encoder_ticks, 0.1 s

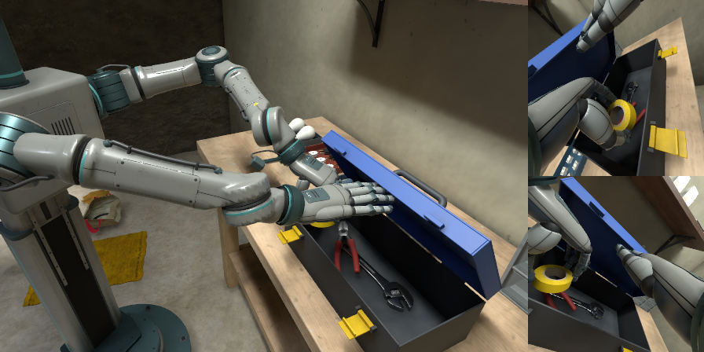R joints 109 -7 36 43 35 -21 -65, 752 143 187, 33 35 -88, 58 66 48, 26, tips 56 104 74, 27 140 92, 5 150 97, -17 141 92, -40 121 80. L joints 106 52 69 93 -105 -55 73, 684 221 133, 19 -2 -98, -98 -3 -19, 54, tips 15 -13 122, 21 -82 123, 4 -82 123, -13 -73 120, -28 -75 107. Torso joints 753. Camera 866 -337 607, -42 72 -55, 87 50 -1
3292,1969,2459,2532,2446,1812,1310,26,56,104,74,27,140,92,5,150,97,-17,141,92,-40,121,80,3251,2641,2831,3102,858,1423,2878,54,15,-13,122,21,-82,123,4,-82,123,-13,-73,120,-28,-75,107,753

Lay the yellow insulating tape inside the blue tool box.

3292,1970,2461,2532,2446,1812,1308,27,56,104,74,27,140,92,5,151,96,-17,141,92,-40,121,80,3217,2589,2826,3015,857,1499,2809,39,16,-29,119,21,-67,122,4,-75,122,-13,-73,120,-28,-76,108,753
